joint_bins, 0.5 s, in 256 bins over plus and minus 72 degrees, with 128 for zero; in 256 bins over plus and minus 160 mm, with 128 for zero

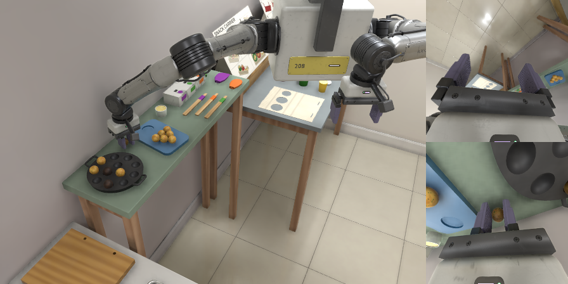R joints 107 27 120 99 -102 -49 21, 255 -678 958, -2 -4 -100, 66 -75 2, 24. L joints 114 14 -97 90 114 -89 75, 493 -12 1230, 0 0 -100, 0 -100 0, 94. Torso joints 550. Base. Camera 1282 -386 1793, -77 1 -63, 1 100 0

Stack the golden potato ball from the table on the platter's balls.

134 125 122 131 123 125 129 63 128 128 128 128 128 128 128 255 127 128 128 128
